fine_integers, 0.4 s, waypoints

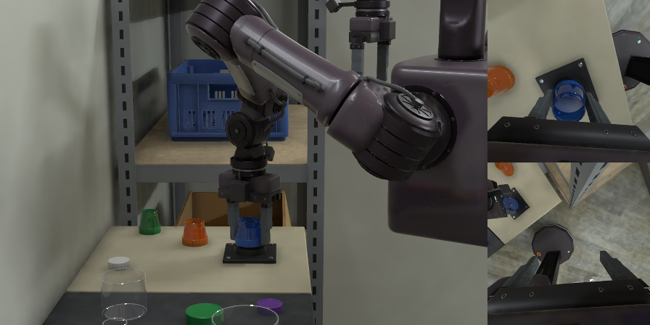R 301 -225 323, 0 0 -100, 0 -100 0, 110. L 437 17 40, -1 0 -100, -100 -3 1, 57. Base. Camera -328 1260 504, 52 -83 -21, -85 -53 -1
30076,-22482,32300,-31391,3,37,11000,43692,1660,3988,22522,-21807,-60,5657,0,0,0

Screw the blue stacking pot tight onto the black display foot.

30133,-22471,32298,-31397,9,20,11000,43712,1671,3820,10947,-29470,37,4788,10,-4,-1
